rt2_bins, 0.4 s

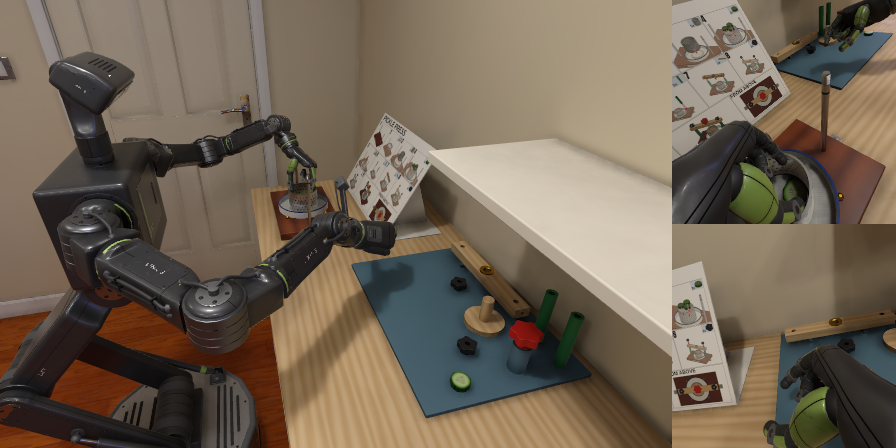R 625 -127 113, 20 74 -64, 96 -27 -1, 26, tips 15 18 124, 15 74 125, 6 43 74, -10 40 66, -22 39 59. L 492 220 99, -22 -37 -90, -87 49 1, 26, tips 15 -18 124, 15 -75 125, 6 -44 72, -10 -41 64, -21 -39 58. Base. Camera 331 -929 637, 20 84 -50, 97 -24 -1

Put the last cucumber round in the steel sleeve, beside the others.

0 128 128 128 128 128 128 187 128 128 128 128 128 128 128 128 128 128 128 128 128 128 128 136 135 170 115 130 150 183 128 127 128 128 130 128 128 128 129 128 128 129 128 128 128 128 128 128
